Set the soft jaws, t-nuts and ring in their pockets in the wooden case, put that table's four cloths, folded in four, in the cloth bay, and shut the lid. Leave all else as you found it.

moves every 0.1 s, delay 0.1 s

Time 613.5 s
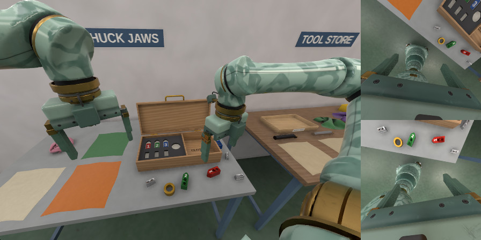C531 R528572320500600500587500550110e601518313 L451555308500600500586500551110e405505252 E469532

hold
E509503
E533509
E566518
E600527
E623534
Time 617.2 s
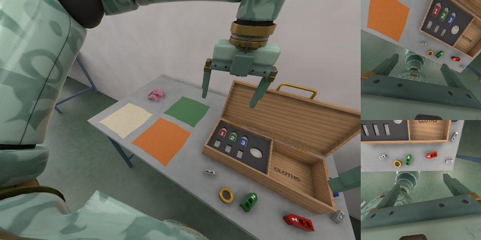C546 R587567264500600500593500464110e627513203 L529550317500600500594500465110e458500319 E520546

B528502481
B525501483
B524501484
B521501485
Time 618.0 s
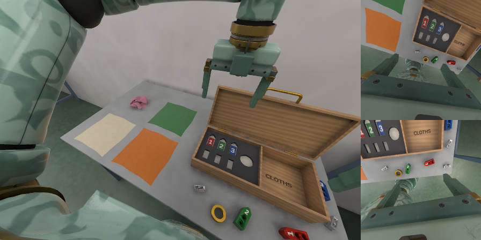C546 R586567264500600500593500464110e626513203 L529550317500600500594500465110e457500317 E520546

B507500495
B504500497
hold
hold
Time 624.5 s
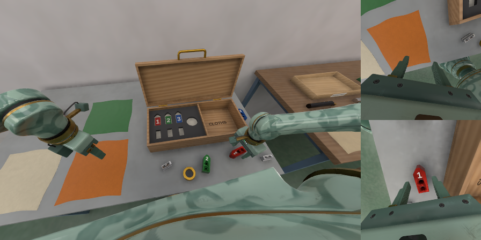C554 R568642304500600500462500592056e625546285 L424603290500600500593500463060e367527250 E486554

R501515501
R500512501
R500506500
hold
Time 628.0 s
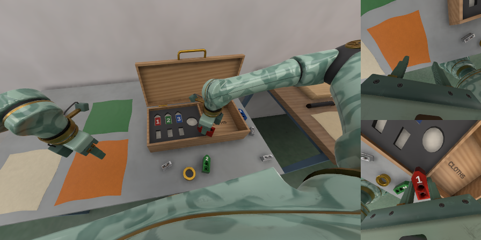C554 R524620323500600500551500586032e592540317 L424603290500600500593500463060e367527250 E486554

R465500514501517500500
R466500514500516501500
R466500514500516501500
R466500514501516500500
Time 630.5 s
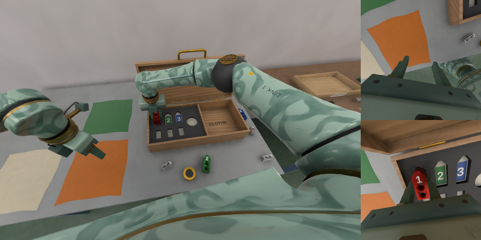C554 R467629347500600500599500515032e531549321 L424603290500600500593500463060e367527250 E486554

R500502499
R500503499
R500504499
R501505499
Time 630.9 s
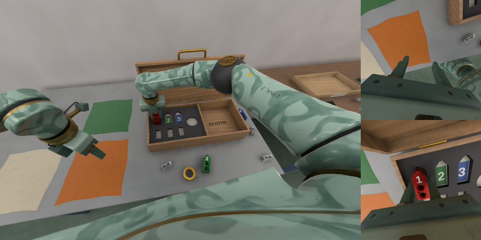C554 R467630347500600500599500515032e530550321 L424603290500600500593500463060e367527250 E486554

R501505500
R500505500
R500503500
R500502499
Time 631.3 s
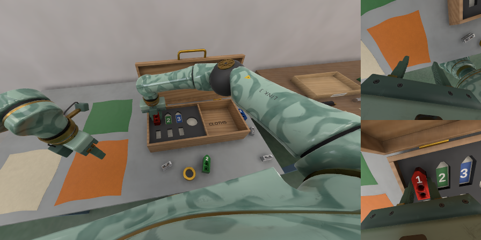C554 R467632347500600500599500514032e530552320 L424603290500600500593500463060e367527250 E486554

R500501499
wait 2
R500501499500500500512
hold
R500500500
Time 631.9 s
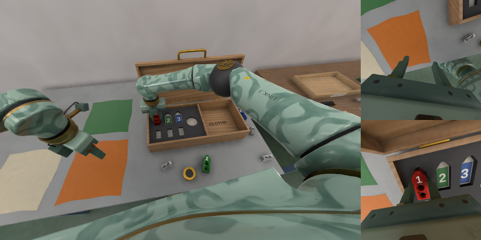C554 R467633347500600500599500515044e530552320 L424603290500600500593500463060e367527250 E486554

hold
hold
hold
R501493499
R501486499
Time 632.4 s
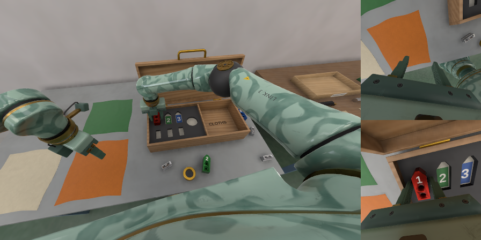C554 R467633347500600500599500515044e530552320 L424603290500600500593500463060e367527250 E486554

R504481497
R508480494
R515482488499502500500
R522484482499504500500e525479509
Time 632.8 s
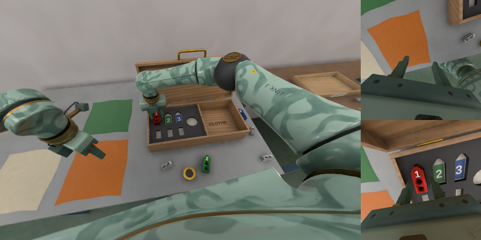C554 R469626346500600501599500515044e533547322 L424603290500600500593500463060e367527250 E486554

R530487476500505500500
R535491471500506500503
R538496468499506499500
R538499467499506499500
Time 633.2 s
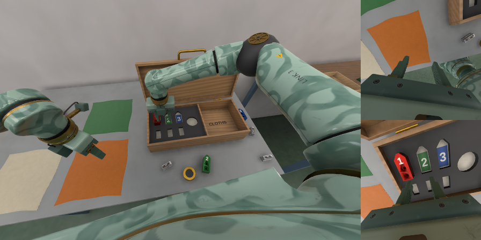C554 R480621337499600501600501508047e547538326 L424603290500600500593500463060e367527250 E486554

R539501467499506499500
R538503466499506500505
R538503467499507500500
R539504466499507500500
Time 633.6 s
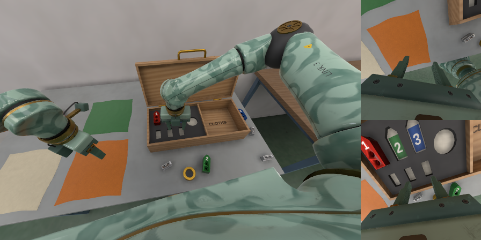C554 R497621321499600501600501498052e564533325 L424603290500600500593500463060e367527250 E486554

R538503467499506499500
R537504467499506499504
R535506468499506499500
R532509470499506500500
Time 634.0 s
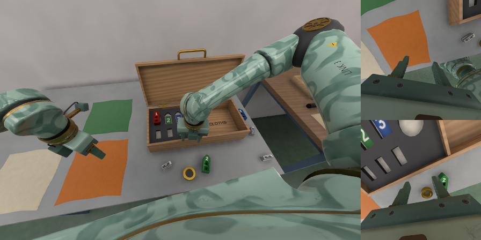C554 R513623308500600500599500489056e576533323 L424603290500600500593500463060e367527250 E486554

R527512473500505500500e521515495
R522515477500503500500e521527493
R517517480500502499500e520532493
R515517483500502499500e517530492
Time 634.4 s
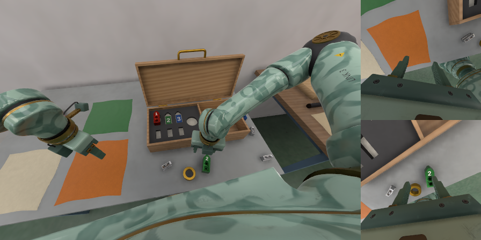C554 R523629297499600500599501483056e585543320 L424603290500600500593500463060e367527250 E486554

R512515486500502500500e512524492
R508512489e511518493
R504507494e506511496
R502502498e503505498
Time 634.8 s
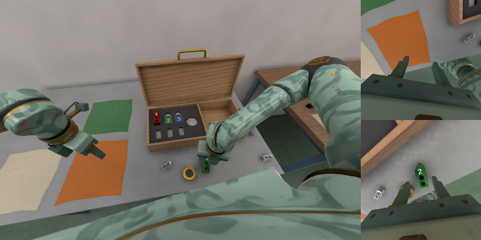C554 R527634292500600500598500481056e589550318 L424603290500600500593500463060e367527250 E486554

hold
hold
R500508500500500500497
R499516501e500514497
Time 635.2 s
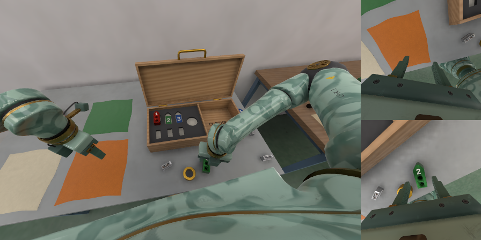C554 R528635291500600500598500481056e590552317 L424603290500600500593500463060e367527250 E486554

R499519501499501500500e500517496
R499519501e499515496
R500519500e498514496
R500517500e500515495
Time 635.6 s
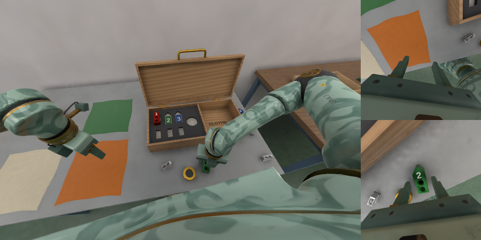C554 R528644292500600499598500480053e589559316 L424603290500600500593500463060e367527250 E486554

R500510500e502511496
Re501504498
hold
hold
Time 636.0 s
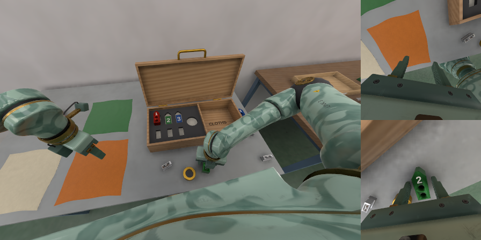C554 R528647292500600499598500480053e589561315 L424603290500600500593500463060e367527250 E486554

R500500500500500500460
R500500500500500500460
R500499500500500500462
hold
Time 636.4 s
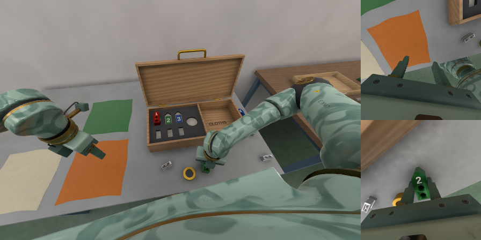C554 R528647292500600499598500480032e589561315 L424603290500600500593500463060e367527250 E486554

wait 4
R500499499
hold
hold
hold
R500492500
R500484500
R499479500501499499500
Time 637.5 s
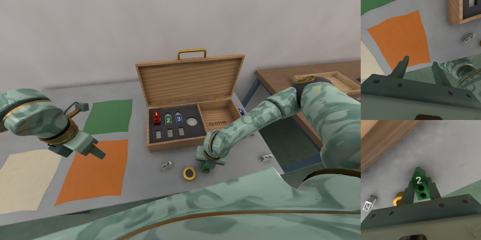C554 R528645292500600499598500480032e590561315 L424603290500600500593500463060e367527250 E486554

R498475501501498499500
R497472503500498500500
R495470506500498500500
R491470510500497500500
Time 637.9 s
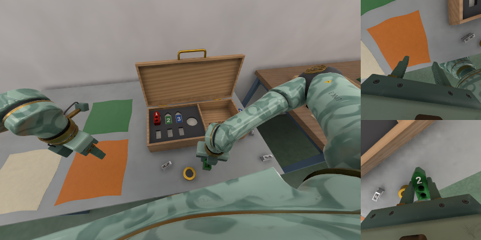C554 R526633293500600500598500482032e590552317 L424603290500600500593500463060e367527250 E486554

R487471516500496500500
R481475522500495500500
R477479527500495500500
R474485532500494500500
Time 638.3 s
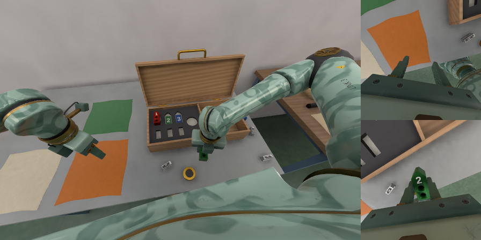C554 R520623301500600500599500488032e587545319 L424603290500600500593500463060e367527250 E486554

R473491534500494500500
R471495536501494500500
R471498536501494500500
R471500536501494500500
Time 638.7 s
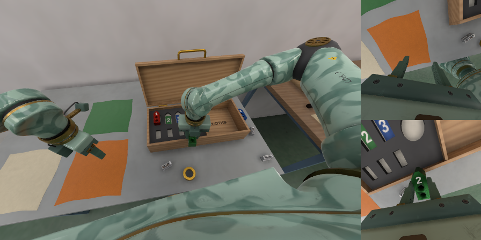C554 R507620317501600500600499498032e575541324 L424603290500600500593500463060e367527250 E486554

R471500536501494501500
R470500537501493501500
R470500537501493500500
R472502535501494500500
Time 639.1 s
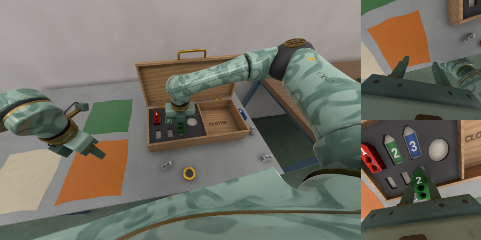C554 R495620332501600500600499508032e563543326 L424603290500600500593500463060e367527250 E486554

R474503532501494501500
R478506528501495501500
R482508523501497500500
R486511518
